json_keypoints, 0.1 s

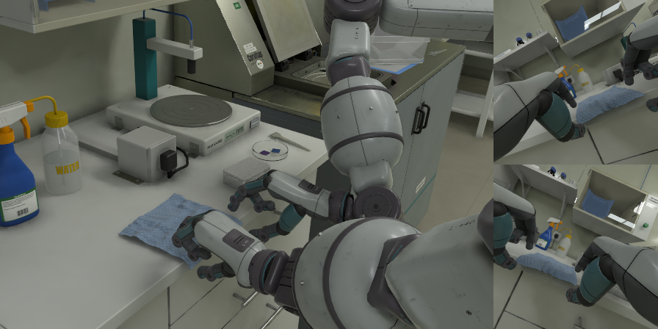R 565 274 19, 70 14 -70, 71 -5 70, 27, tips 21 25 153, 22 91 154, 9 55 93. L 586 425 20, 67 -18 -72, -74 -2 -68, 27, tips 21 -25 153, 22 -91 155, 9 -54 93. Camera 166 1067 594, 40 -79 -46, -88 -48 5
{"right": {"points": [480.4, 257.1, 102.5, 548.1, 275.4, 2.3, 581.6, 272.9, 35.7], "thumb": [21.4, 25.1, 153.1], "index": [21.8, 90.9, 154.3], "middle": [8.5, 54.8, 93.1]}, "left": {"points": [505.9, 446.5, 106.3, 568.7, 424.8, 3.7, 603.4, 425.7, 35.4], "thumb": [21.3, -25.3, 153.1], "index": [22.0, -91.0, 154.6], "middle": [8.7, -54.5, 93.0]}}

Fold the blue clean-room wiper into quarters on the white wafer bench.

{"right": {"points": [477.1, 260.8, 82.9, 554.7, 279.0, -9.8, 584.4, 276.6, 26.5], "thumb": [21.1, 25.1, 153.0], "index": [21.4, 90.9, 154.3], "middle": [8.5, 54.5, 92.7]}, "left": {"points": [501.1, 452.2, 83.0, 572.2, 421.8, -11.8, 603.2, 419.9, 23.9], "thumb": [21.2, -25.3, 152.9], "index": [21.9, -91.1, 154.5], "middle": [8.6, -54.5, 93.1]}}
